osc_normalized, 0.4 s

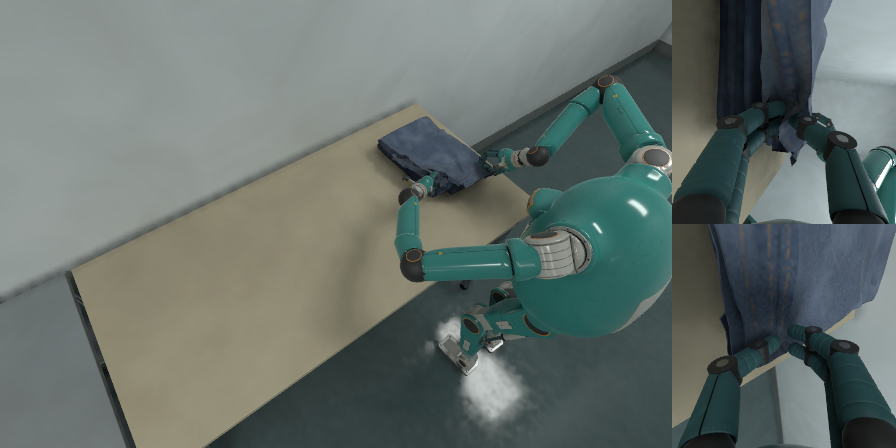R 455 -160 82, 67 1 -74, 74 -2 67, 7, tips 0 -12 145, 12 12 147, -12 12 147. L 507 66 85, 23 -89 -40, 9 -39 92, 1, tips 0 12 146, 12 -6 147, -12 -6 147. Base. Camera -20 960 1195, 43 -35 -83, -59 -81 3

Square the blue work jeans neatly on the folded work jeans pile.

[0.000, 0.000, 0.000, 0.000, 0.000, 0.000, 0.66, 0.000, 0.000, 0.000, 0.000, 0.000, 0.000, 0.000, 0.000, 0.000, 0.010, -0.013, 0.051, 0.000, 0.000, 0.000, 0.17, 0.000, 0.293, 0.073, 0.000, -0.272, 0.047, 0.000, -0.278, 0.047, 0.000, 0.000, 0.000]
